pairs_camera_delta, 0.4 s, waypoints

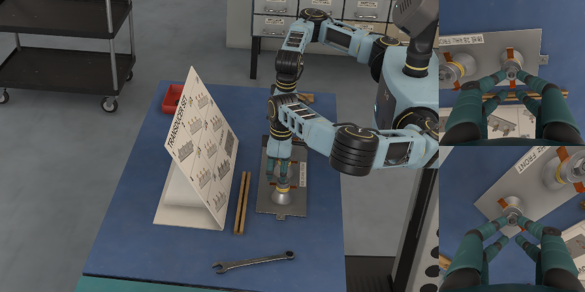R 196 -65 1958, -1 82 58, -71 40 -58, 14, tips 18 -14 132, 19 16 132, -19 14 131, -19 -13 131. L 161 79 1755, -2 82 58, -19 56 -80, 14, tips 19 14 131, 19 -16 131, -19 -14 131, -19 14 131. Base. Camera 1164, 2 -82 -58

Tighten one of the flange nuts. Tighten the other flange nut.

R: position x=+10 y=-2 z=+5 rotation rx=-0.6 ry=+29.5 rz=+20.8 grip=-14 thumb thumb_x=+0 thumb_y=+9 thumb_z=-4 index index_x=+0 index_y=-13 index_z=-6 middle middle_x=+0 middle_y=-10 middle_z=-5 ring ring_x=+0 ring_y=+10 ring_z=-5 | L: position x=+6 y=-5 z=+9 rotation rx=-0.6 ry=+29.5 rz=+20.8 grip=-14 thumb thumb_x=+0 thumb_y=-7 thumb_z=-3 index index_x=+0 index_y=+11 index_z=-5 middle middle_x=+0 middle_y=+10 middle_z=-4 ring ring_x=+0 ring_y=-11 ring_z=-4 | base forward=+0 left=+0 turn_left=+0.0
